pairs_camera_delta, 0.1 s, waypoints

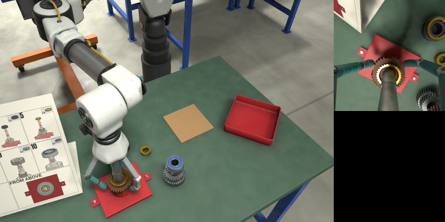R -131 189 780, 0 67 74, 90 -33 29, 72, tips 0 -43 200, 36 21 199, -37 21 199. Base. Camera 765, -1 -67 -75

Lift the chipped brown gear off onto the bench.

position x=+0 y=-5 z=-6 rotation rx=+0.2 ry=+0.0 rz=-0.3 grip=-17 thumb thumb_x=+0 thumb_y=+19 thumb_z=-4 index index_x=-22 index_y=-13 index_z=-5 middle middle_x=+23 middle_y=-13 middle_z=-5 | base forward=+0 left=+0 turn_left=+0.0
